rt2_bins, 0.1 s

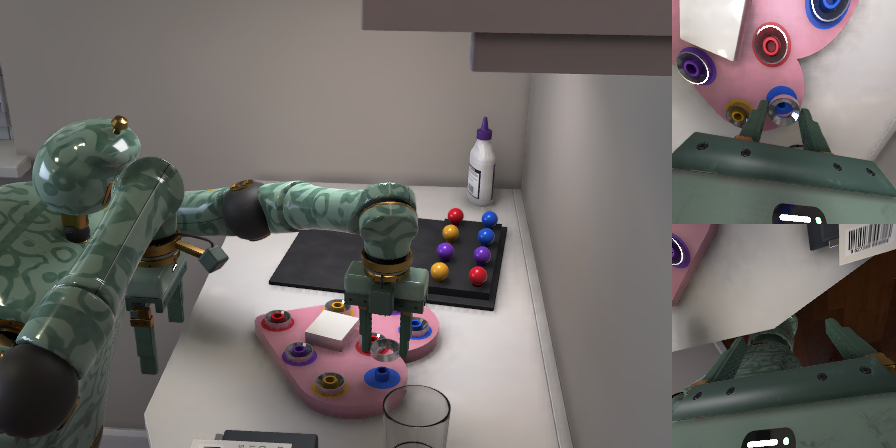R 369 -185 160, 0 0 -100, 0 -100 0, 110. L 651 -49 79, 0 1 -100, 99 -13 0, 44. Base. Camera 713 -1133 808, -11 89 -44, 99 12 -1

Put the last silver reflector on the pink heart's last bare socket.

0 128 128 128 128 128 128 0 128 127 125 128 128 128 160 128 128 128
